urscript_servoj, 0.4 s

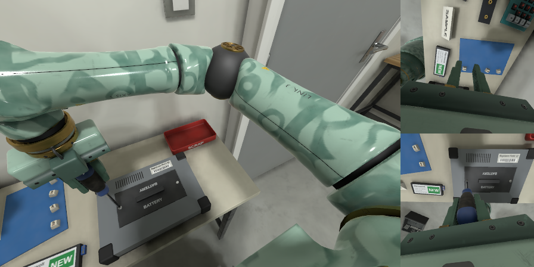R joints 103 -2 -81 93 135 -122 -56, 399 86 205, 0 1 -100, 23 -97 -1, 29. L joints 108 72 -93 114 131 -112 -12, 444 360 169, 1 -1 -100, 100 0 1, 24. Torso joints 270. Base. Camera 166 -36 504, 61 -31 -73, -45 -89 0
servoj([1.7967, -0.0339, -1.4100, 1.6224, 2.3519, -2.1235, -0.9819]) # right
rq_move(187) # right
servoj([1.8868, 1.2607, -1.6311, 1.9848, 2.2780, -1.9600, -0.2054]) # left
rq_move(198) # left
set_torso([0.270])
set_base([0.000, 0.000, 0.0000])

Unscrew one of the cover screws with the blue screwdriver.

servoj([1.9654, -0.0277, -1.5783, 1.6298, 2.3566, -1.8606, -0.1795]) # right
rq_move(254) # right
servoj([1.8837, 1.2603, -1.6315, 1.9839, 2.2747, -1.9568, -0.2078]) # left
set_torso([0.271])
set_base([0.000, 0.000, 0.0001])
